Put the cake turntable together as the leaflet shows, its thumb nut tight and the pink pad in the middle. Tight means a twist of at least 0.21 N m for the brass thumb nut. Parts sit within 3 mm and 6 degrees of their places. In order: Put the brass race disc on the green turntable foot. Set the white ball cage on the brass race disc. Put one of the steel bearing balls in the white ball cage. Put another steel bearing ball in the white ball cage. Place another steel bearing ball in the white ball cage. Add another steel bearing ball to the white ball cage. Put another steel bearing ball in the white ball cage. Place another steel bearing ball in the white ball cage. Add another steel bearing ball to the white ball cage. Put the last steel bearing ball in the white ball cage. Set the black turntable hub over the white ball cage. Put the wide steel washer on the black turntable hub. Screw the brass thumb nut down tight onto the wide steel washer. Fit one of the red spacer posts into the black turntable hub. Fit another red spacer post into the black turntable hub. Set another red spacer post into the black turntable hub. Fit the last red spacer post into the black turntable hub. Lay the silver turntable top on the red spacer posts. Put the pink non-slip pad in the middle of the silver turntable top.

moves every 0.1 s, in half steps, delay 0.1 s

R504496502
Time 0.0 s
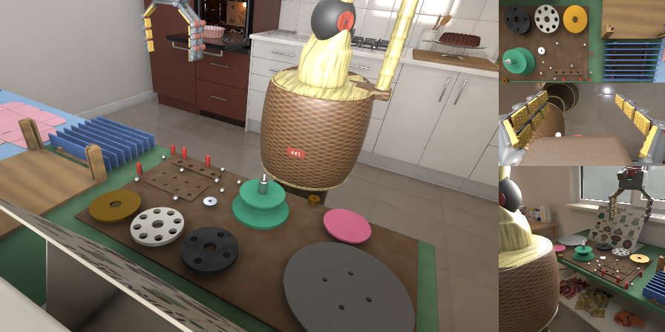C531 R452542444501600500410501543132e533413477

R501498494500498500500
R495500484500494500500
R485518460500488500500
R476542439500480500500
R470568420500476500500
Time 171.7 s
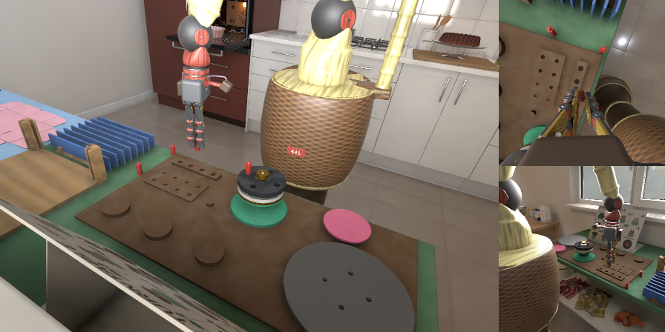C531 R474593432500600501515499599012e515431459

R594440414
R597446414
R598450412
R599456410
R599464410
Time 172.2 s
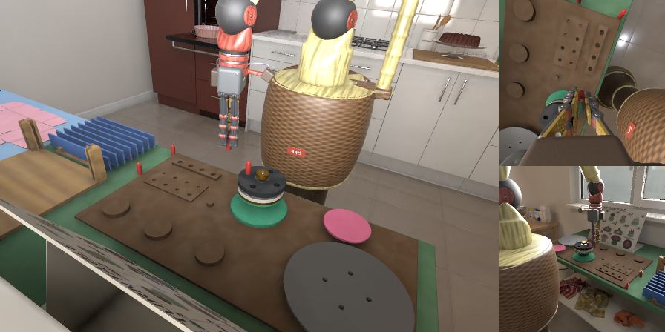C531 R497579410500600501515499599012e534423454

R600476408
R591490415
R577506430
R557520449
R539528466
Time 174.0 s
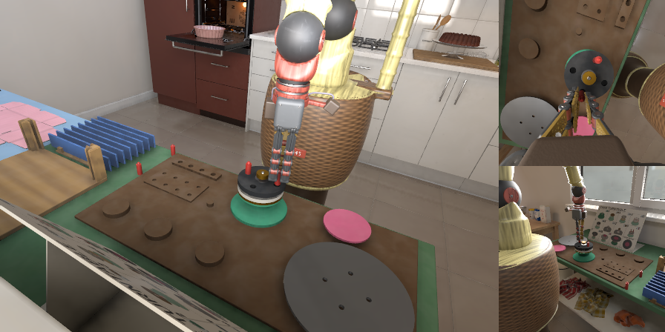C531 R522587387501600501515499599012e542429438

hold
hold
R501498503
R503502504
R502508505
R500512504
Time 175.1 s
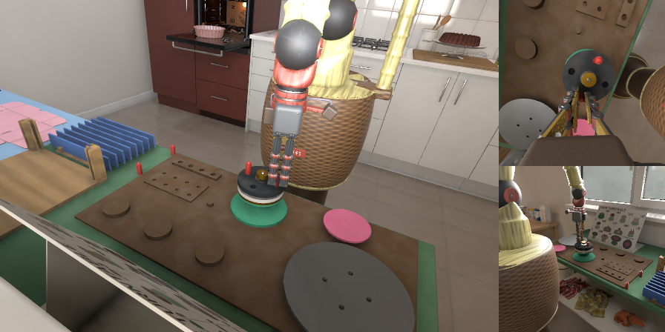C531 R522590387501600501515499599012e541430436

R500500504499500502510
R498500504499500502509
hold
hold
hold
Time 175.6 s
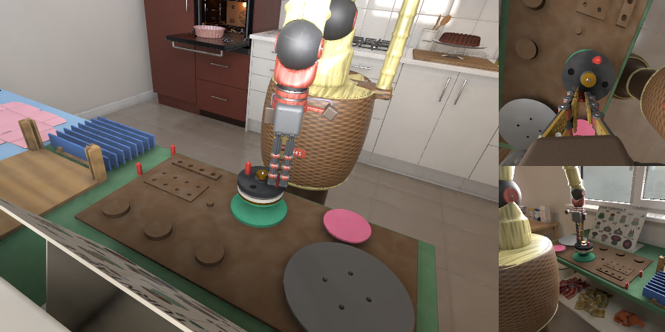C531 R522591387500600500515500599020e541430436

R501496503
R501486503
R501472503
R499446502
R498416504
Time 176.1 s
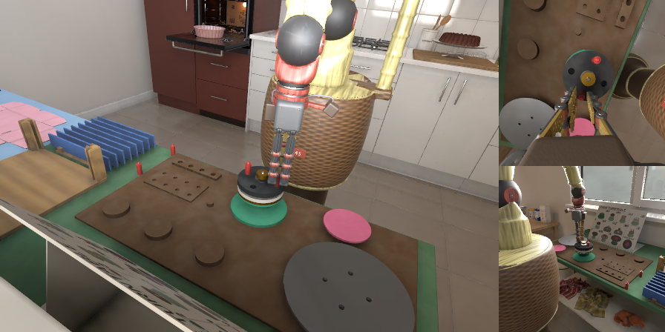C531 R522584387500600500515500599021e543427440

R481416519498496499500
R448452549501488498500
R418492576501480498500
R401516587503476499500
R398526592502476501500
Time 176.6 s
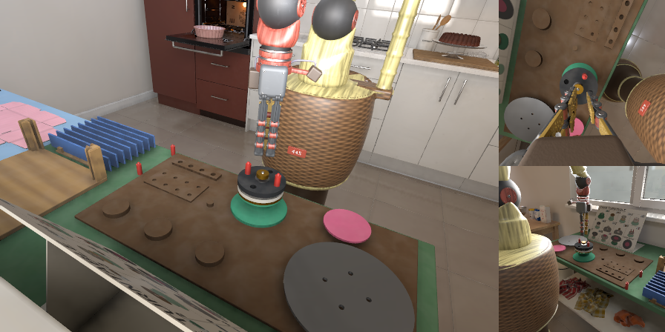C531 R508576399501600500504500600021e539421452

R399530593502476501500
R401532594502476501500
R399534593501474503500
R399536593503474504500
R400536592503474504500
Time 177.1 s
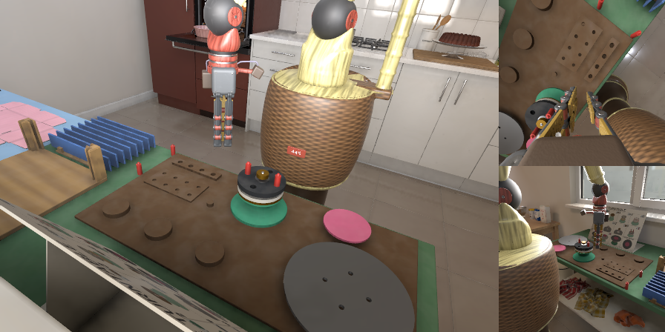C531 R483585422502600499482501598021e524426458

R400540592503476504500
R401542590501476503500
R404544589502476501500
R408544587504476502500
R421540575503480504500
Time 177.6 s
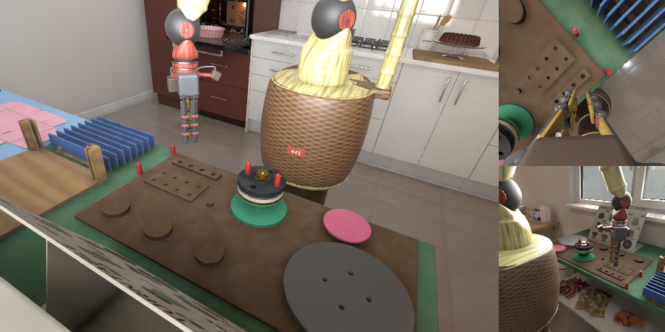C531 R455597446503600500460501592021e504435465

R441534559503484504500
R459526542501488503500
R473522529502492501500
R482516517501494503500
R493512510
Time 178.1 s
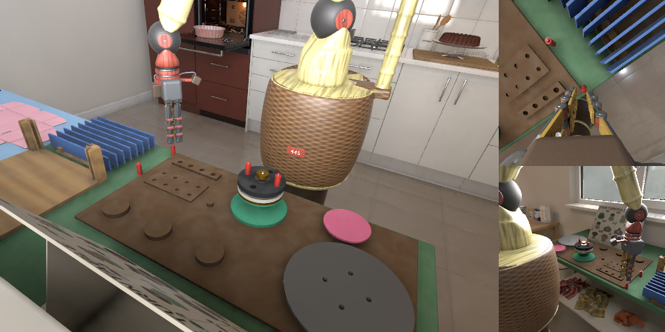C531 R447604454502600500453501588021e494442469

R497506505
hold
hold
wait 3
R505496498
hold
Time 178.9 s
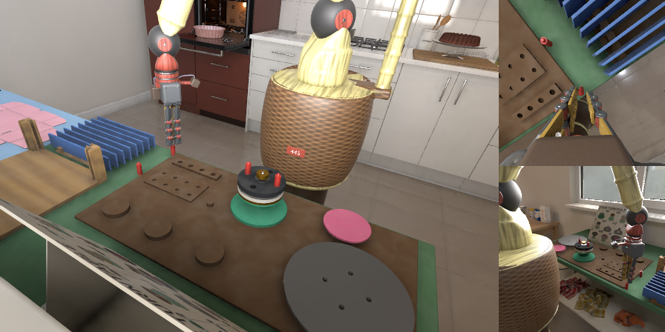C531 R446605455501600500452500588021e494443469

hold
hold
R502500501500500500505
R502506501
R502520501
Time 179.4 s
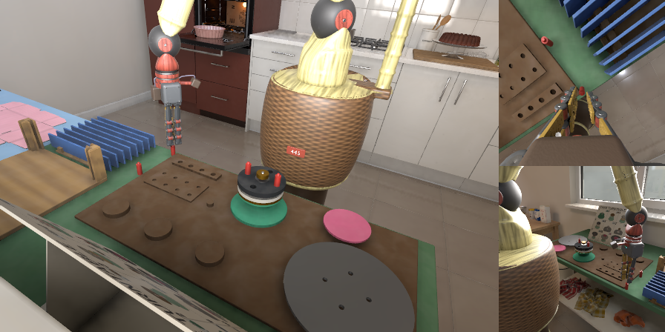C531 R446606454501600500452500588021e493443469

R502530501
R502530501
R502522501
R504512502
R502506501
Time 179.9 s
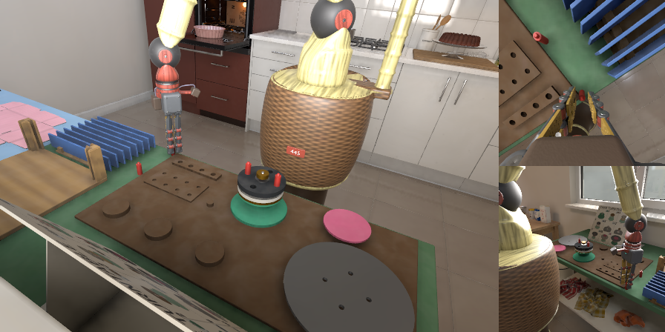C531 R447613455502600500452500588026e490448468

hold
R503498499
hold
hold
R502496501500500500481
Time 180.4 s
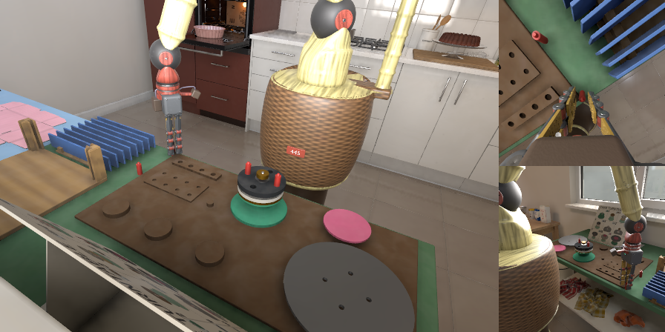C531 R447613454501600500452500588026e490449468

hold
hold
hold
hold
hold
hold
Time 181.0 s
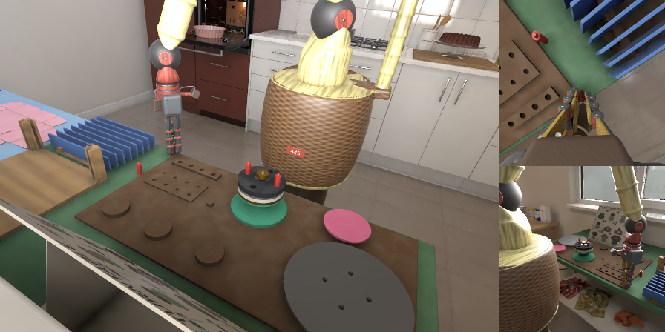C531 R446613454502600500452500588012e489449468

hold
hold
R504484502
R505468498
R519448481
R538436459
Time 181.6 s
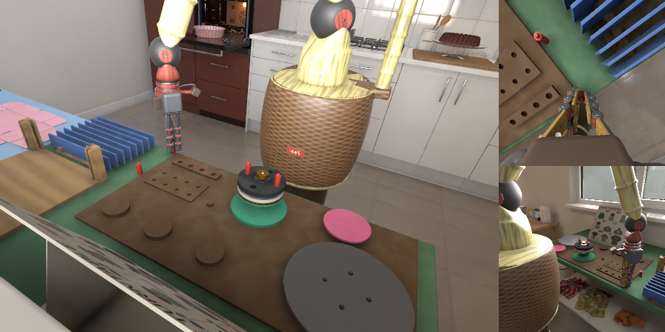C531 R447609454501600500452500588012e493445468

R559434437
R571436423
R578444415
R580448411
R581454410
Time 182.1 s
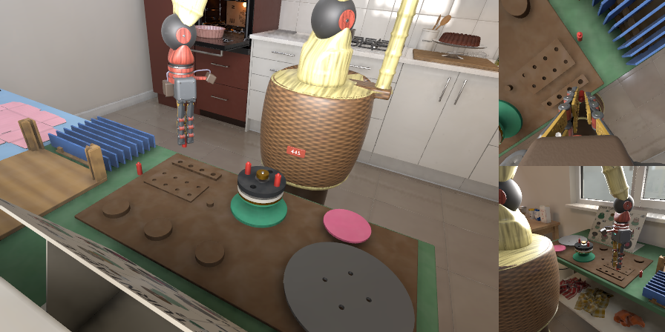C531 R463594436500600501452499588012e510433460

R581456410
R583460409
R584464407
R584468407
R584472407
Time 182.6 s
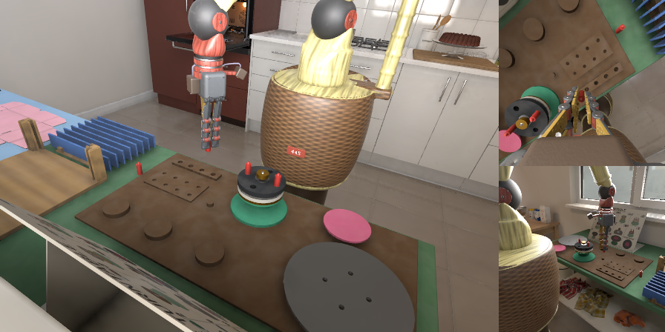C531 R485584410500600502452499588012e526427452

R584478407
R582486408
R571496420
R557504437
R542512457
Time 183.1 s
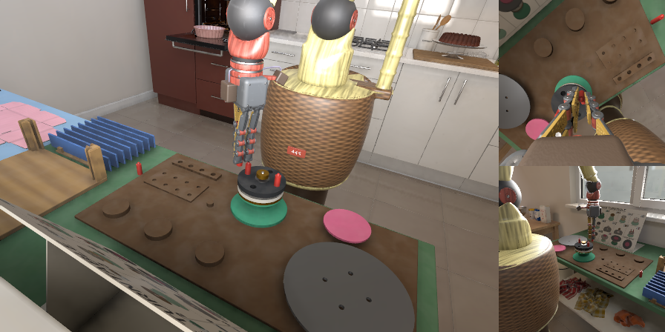C531 R504581389500600502452499588012e535427442

R528516470
R517520482
R509522491
R505516496
R501508498
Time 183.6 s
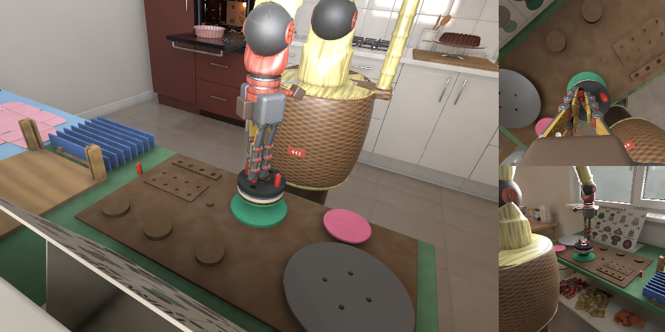C531 R509586384501600501452499588012e535430437

R499502502
hold
R499498502
hold
hold
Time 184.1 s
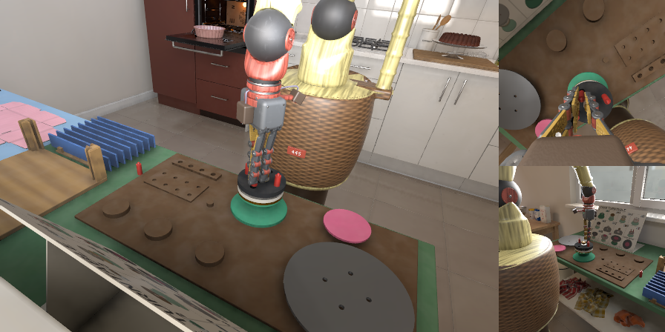C531 R509587384501600501452500588012e535431436

hold
R498496504
R497496505
hold
hold
hold
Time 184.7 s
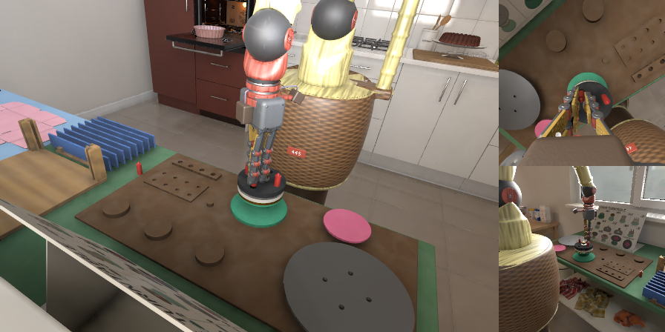C531 R508587384501600501452500588012e535431437

R499500502
R496502503499500502500
R498508504
R498512504
R501512503
R499508502
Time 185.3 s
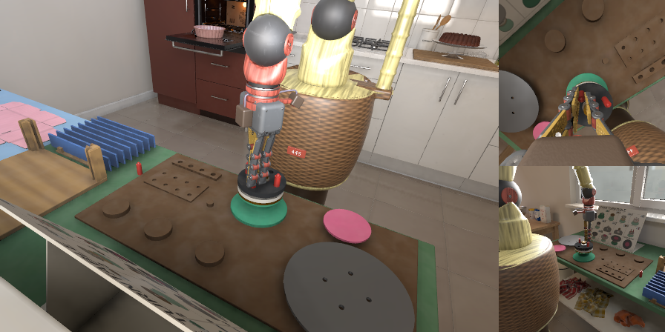C531 R508590384500600501452499588012e534432435

hold
hold
hold
hold
R501500503500500500510
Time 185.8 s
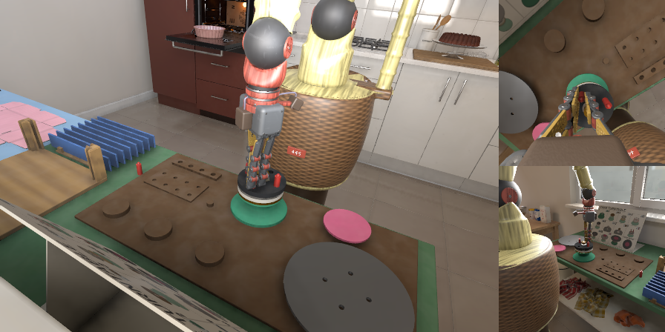C531 R508590384500600501452500588012e534433435

R501500503500500500509
hold
hold
hold
hold
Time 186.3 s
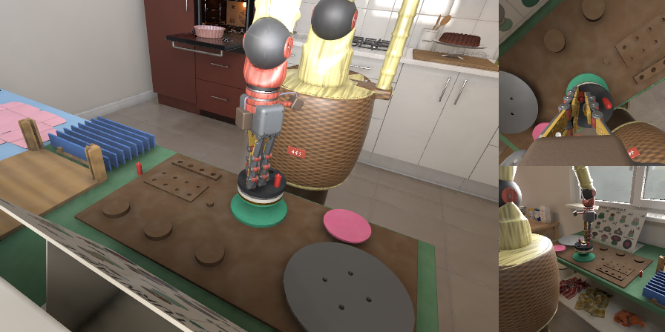C531 R508590384500600501452500588012e534433435

hold
R499498502
hold
R499486502
R501474503
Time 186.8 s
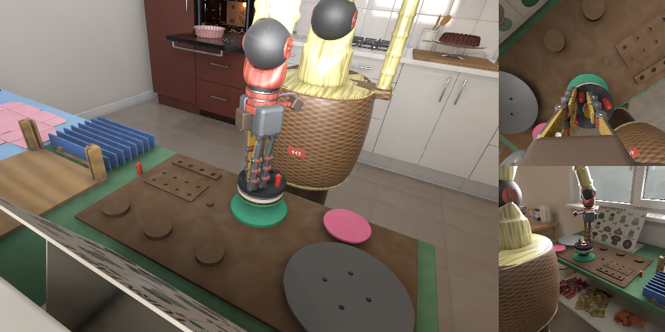C531 R508590384500600501452499588021e534432435

R501448503
R498420504
R480422512500496500500
R451450528501490498500
R420486543501482498500
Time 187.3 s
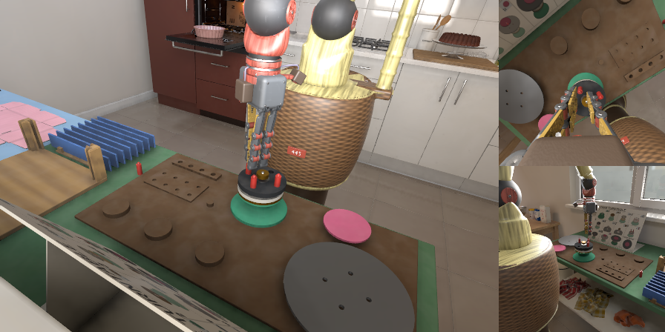C531 R502575388501600500448500586021e537425444

R396510553501476498500
R388526560500474500500
R389530563502474501500
R390532561501474503500
R391534559501474503500
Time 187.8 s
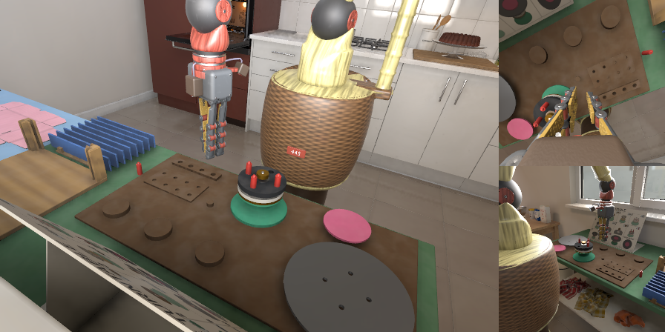C531 R477582400502600500432501573021e521429447

R391538559501474503500
R391540559501474503500
R393542558501474503500
R394542557501474503500
R400544555501474503500
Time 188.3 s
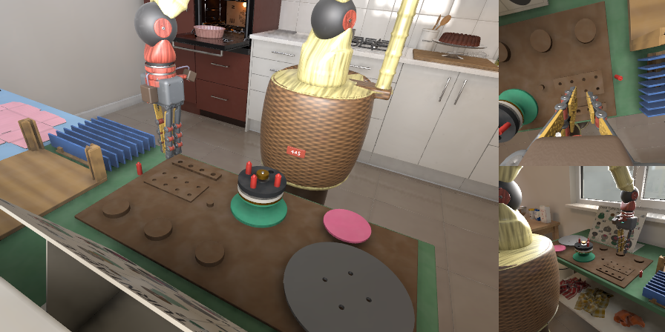C531 R446594416502600500416502554021e502440450

R406544552501476503500
R424538543501482503500
R443530530501486503500
R464522521501490503500
R476518514501492503500
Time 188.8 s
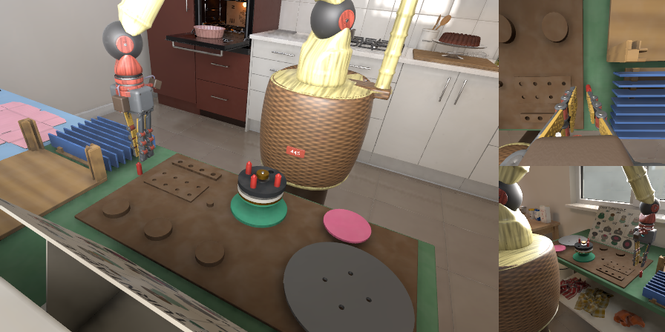C531 R431602424502600501410502543021e489450453

R486514509
R493510505
hold
R502500501
hold
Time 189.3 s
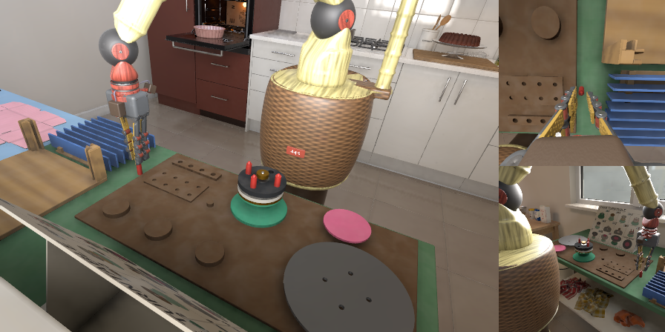C531 R429605425502600501409501541021e487453453

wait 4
R504494500
hold
R504496500
hold
hold
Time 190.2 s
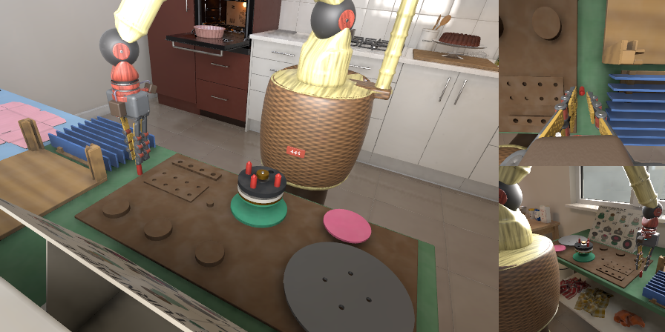C531 R429605425502600501409501541021e487453453

R502500501499500502505
R502506501
R504518502
R502528501
R502530501
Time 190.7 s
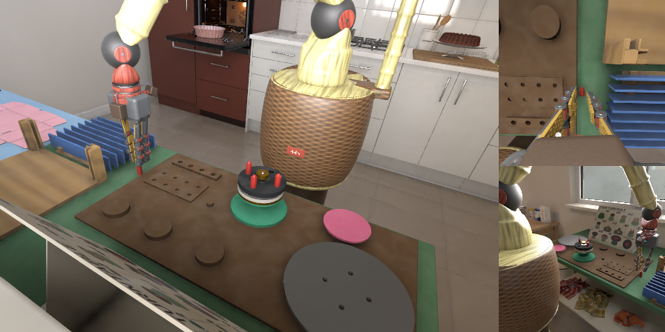C531 R429608425501600501409501541023e486455452

R502522501
R502512501
R504506502
hold
hold
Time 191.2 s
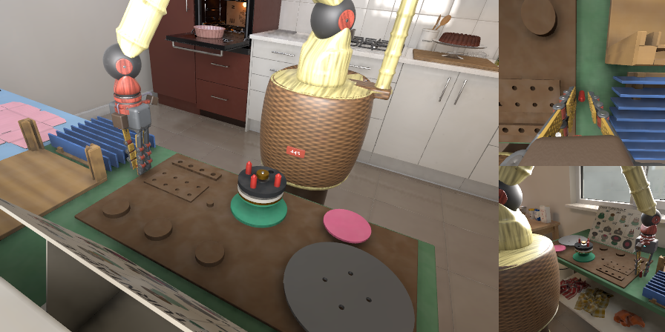C531 R429613425501600501409501541026e484458452

hold
R502496501500500500482
hold
hold
hold
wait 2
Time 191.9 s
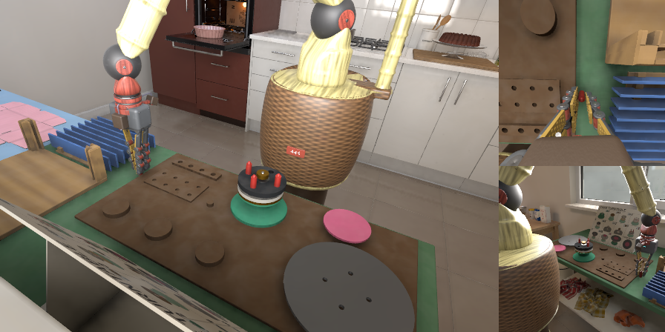C531 R429613425501600501409501541012e484458452

hold
hold
R503488499500500500495
R504476500
R504454500
R510432499
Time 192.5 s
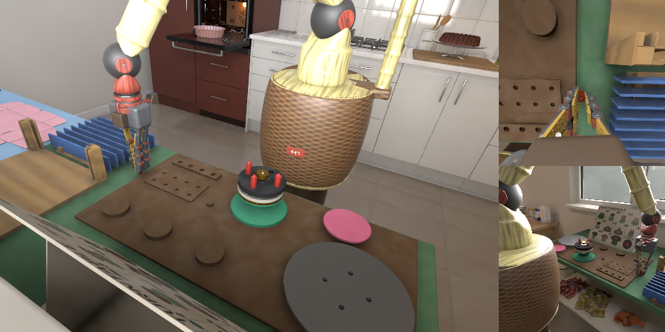C531 R429611425501600501409501541012e486455452

R534422491
R576428482
R608440472
R622446468
R625454467
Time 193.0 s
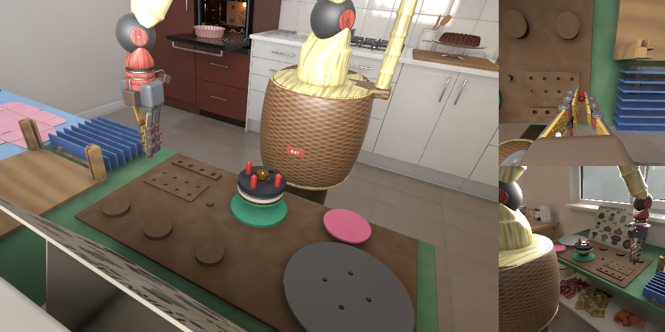C531 R448593420500600501409500541012e503439453

R623458466
R625462467
R626466468
R627468466
R627472466
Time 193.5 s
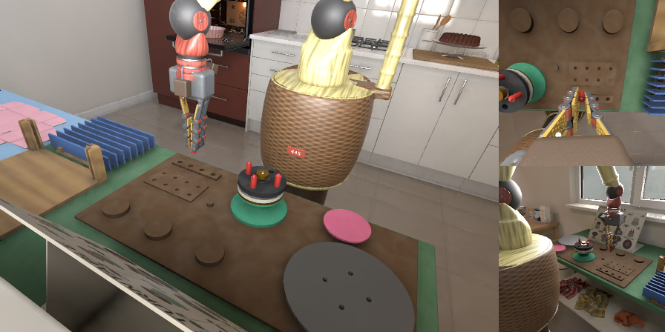C531 R476584412500600501409499541012e523428452

R627478466
R629484467
R619492469
R604500472
R578510478
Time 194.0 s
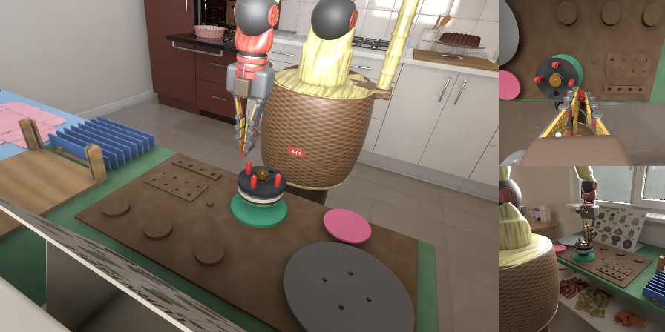C531 R510580403499600502409499541012e539423451

R556516485
R534520491
R521522495
R513520498498500499500
R506514501
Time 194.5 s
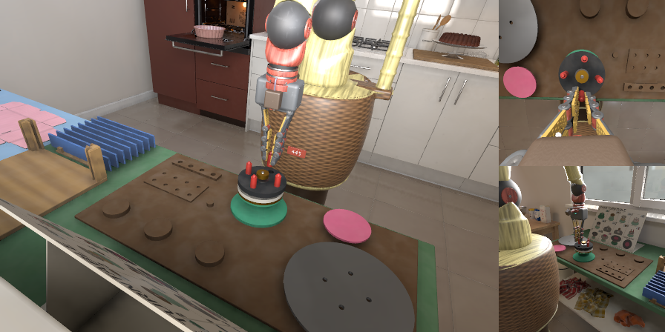C531 R519586401501600501409500541012e542425447

R502506501
R499500502
hold
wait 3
R496498503
R495498504
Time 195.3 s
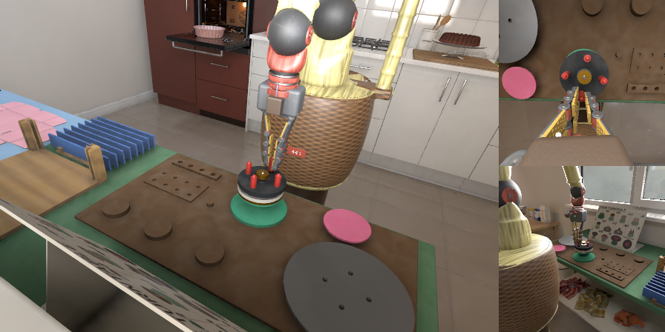C531 R519587401501600501409500541012e541426446

hold
hold
hold
R501500503
R503502504
R503508504
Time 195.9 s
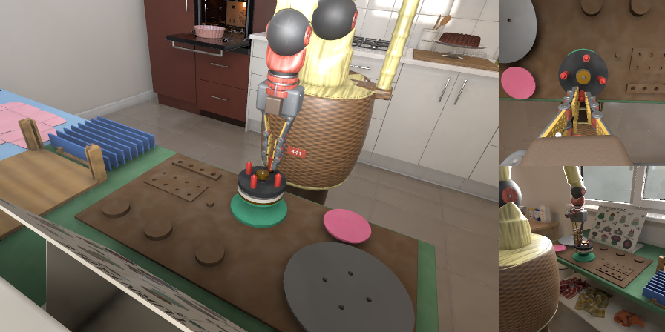C531 R519588401501600501409500541012e541426446

R501512503
R499512502
R499508502
hold
hold
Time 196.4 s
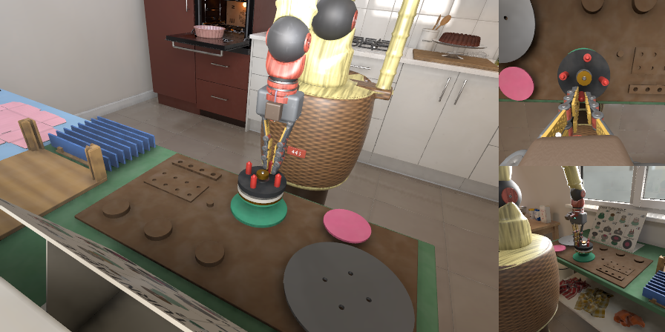C531 R519590401501600501409500541012e540428444

hold
hold
R500498504500500500510
R500498504500500500509
hold
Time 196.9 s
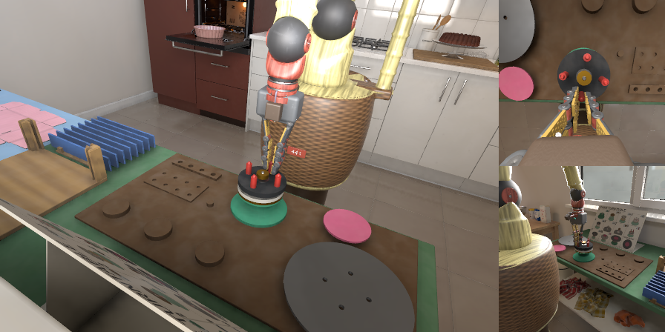C531 R519590401500600501409500541012e540428444

R499498502
hold
hold
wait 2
R501484503498500499525
R501468503
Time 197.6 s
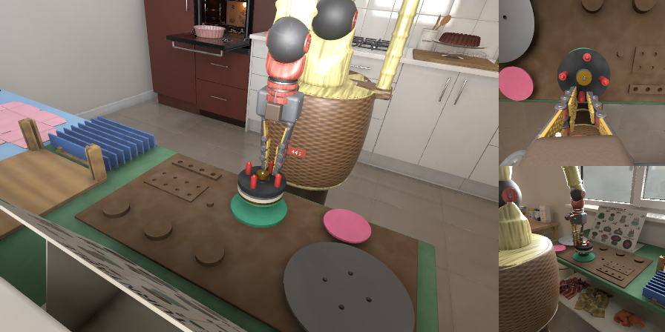C531 R519590401501600501409500541021e540427445

R499442502
R498426495500498496500
R497434471501498478500
R497462442502498458500
R495498413499496443500
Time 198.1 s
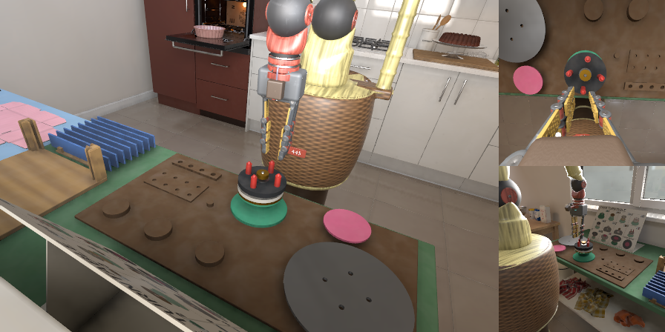C531 R520576396514599501409513540044e539423449

R496524398494494435500
R499544397488496434500
R499552397481498435500
R499558402473502440500
R498562403469504444500
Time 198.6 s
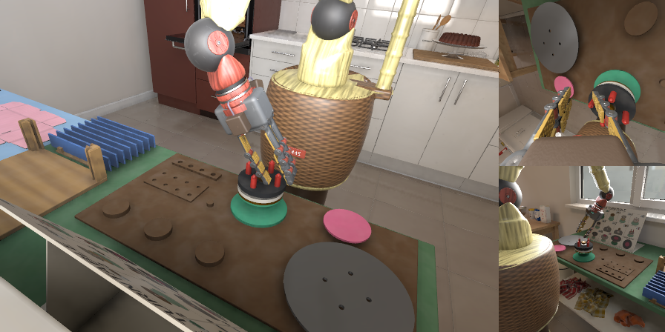C531 R519585372560580495426558535046e513449425

R499566406466506450500
R499568413466506454500
R499562427470508463500
R500552445474508472500
R502538462480508482500
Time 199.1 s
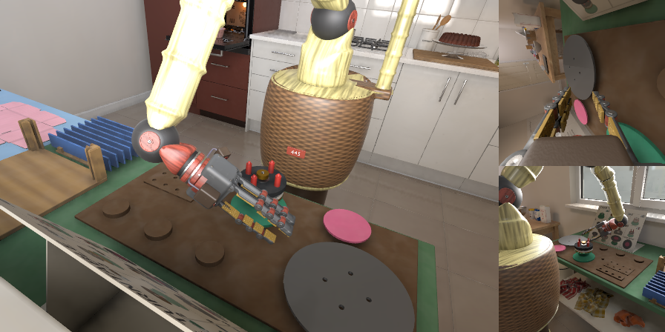C531 R518601350585547476457588518046e498485413

R502530479488506489500
R500520487492504493500
R501514494
R502508496
hold
